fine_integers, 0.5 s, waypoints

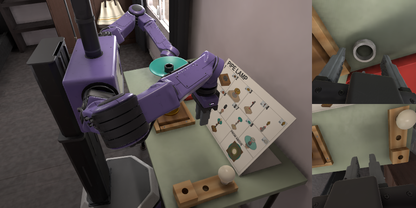R 410 -241 992, 0 0 -100, 17 -98 0, 22. L 370 196 810, 0 0 -100, 40 92 0, 74. Base. Camera 210 -781 1545, 6 76 -65, 99 -12 -5
40980,-24057,99158,-31273,-2748,-2,2234,36951,19635,81041,-6402,-30735,-64,7379,0,0,0

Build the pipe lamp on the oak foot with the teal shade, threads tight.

40984,-24050,99152,-31279,-2760,-10,2234,37379,19653,77927,-6469,-30769,142,7379,9,3,0
